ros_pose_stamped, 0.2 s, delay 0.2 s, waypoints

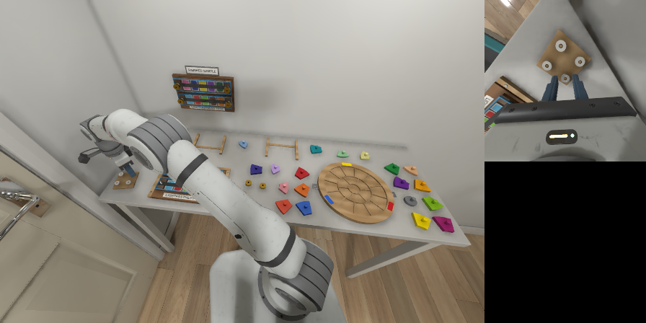R 525 524 854, 1 0 -100, 78 62 1, 28. Base. Camera 1 139 1444, 65 -10 -75, -15 -99 0
pose: {position: {x: 0.5247, y: 0.5238, z: 0.8539}, orientation: {x: 0.434, y: 0.901, z: 0.003, w: 0.002}}
gripper: {position: 0.0282}
base: {forward: 0.0000, left: 0.0000, turn_left: 0.000}

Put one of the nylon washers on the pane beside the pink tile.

pose: {position: {x: 0.5256, y: 0.5237, z: 0.8485}, orientation: {x: 0.438, y: 0.899, z: 0.005, w: 0.002}}
gripper: {position: 0.0132}
